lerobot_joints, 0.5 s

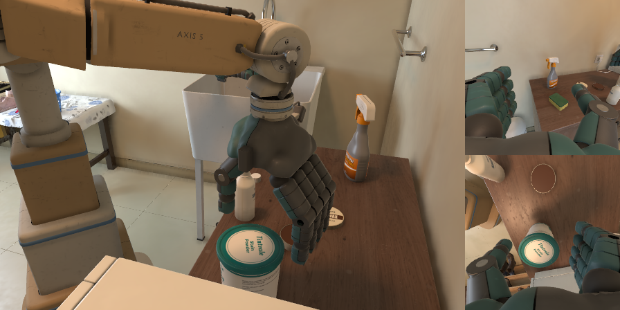R joints -10 71 88 71 -80 54, 331 -642 165, 0 -1 -100, 51 -86 0, 131, tips 0 -80 180, 43 77 184, 14 77 184, -14 77 184, -43 77 184. L joints 23 -3 67 84 -53 2, 643 -64 240, 49 -87 -9, -87 -49 1, 125, tips 0 77 181, 43 -74 184, 14 -74 184, -14 -74 184, -43 -74 184. Torso joints 679. Camera 82 -1032 523, 38 80 -47, 90 -44 -1
{"right_j1.pos": -9.8, "right_j2.pos": 70.6, "right_j3.pos": 87.5, "right_j4.pos": 70.6, "right_j5.pos": -79.6, "right_j6.pos": 54.1, "right_grip.pos": 84, "right_thumb_x.pos": 0.0, "right_thumb_y.pos": -79.7, "right_thumb_z.pos": 180.3, "right_index_x.pos": 42.7, "right_index_y.pos": 76.9, "right_index_z.pos": 183.7, "right_middle_x.pos": 14.2, "right_middle_y.pos": 76.9, "right_middle_z.pos": 183.7, "right_ring_x.pos": -14.2, "right_ring_y.pos": 76.9, "right_ring_z.pos": 183.7, "right_little_x.pos": -42.7, "right_little_y.pos": 76.9, "right_little_z.pos": 183.7, "left_j1.pos": 22.8, "left_j2.pos": -2.7, "left_j3.pos": 66.6, "left_j4.pos": 84.3, "left_j5.pos": -52.9, "left_j6.pos": 1.5, "left_grip.pos": 80, "left_thumb_x.pos": 0.0, "left_thumb_y.pos": 77.0, "left_thumb_z.pos": 180.6, "left_index_x.pos": 42.7, "left_index_y.pos": -74.0, "left_index_z.pos": 183.6, "left_middle_x.pos": 14.2, "left_middle_y.pos": -74.0, "left_middle_z.pos": 183.6, "left_ring_x.pos": -14.2, "left_ring_y.pos": -74.0, "left_ring_z.pos": 183.6, "left_little_x.pos": -42.7, "left_little_y.pos": -74.0, "left_little_z.pos": 183.6, "t1.pos": 678.9}

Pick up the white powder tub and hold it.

{"right_j1.pos": -21.0, "right_j2.pos": 82.2, "right_j3.pos": 90.9, "right_j4.pos": 82.8, "right_j5.pos": -70.2, "right_j6.pos": 53.9, "right_grip.pos": 84, "right_thumb_x.pos": 0.0, "right_thumb_y.pos": -80.2, "right_thumb_z.pos": 180.1, "right_index_x.pos": 42.7, "right_index_y.pos": 77.3, "right_index_z.pos": 183.6, "right_middle_x.pos": 14.2, "right_middle_y.pos": 77.3, "right_middle_z.pos": 183.6, "right_ring_x.pos": -14.2, "right_ring_y.pos": 77.3, "right_ring_z.pos": 183.6, "right_little_x.pos": -42.7, "right_little_y.pos": 77.3, "right_little_z.pos": 183.6, "left_j1.pos": 22.7, "left_j2.pos": -2.7, "left_j3.pos": 66.5, "left_j4.pos": 84.6, "left_j5.pos": -52.7, "left_j6.pos": 1.1, "left_grip.pos": 81, "left_thumb_x.pos": 0.0, "left_thumb_y.pos": 77.7, "left_thumb_z.pos": 180.5, "left_index_x.pos": 42.7, "left_index_y.pos": -74.5, "left_index_z.pos": 183.5, "left_middle_x.pos": 14.2, "left_middle_y.pos": -74.5, "left_middle_z.pos": 183.5, "left_ring_x.pos": -14.2, "left_ring_y.pos": -74.5, "left_ring_z.pos": 183.5, "left_little_x.pos": -42.7, "left_little_y.pos": -74.5, "left_little_z.pos": 183.5, "t1.pos": 678.8}
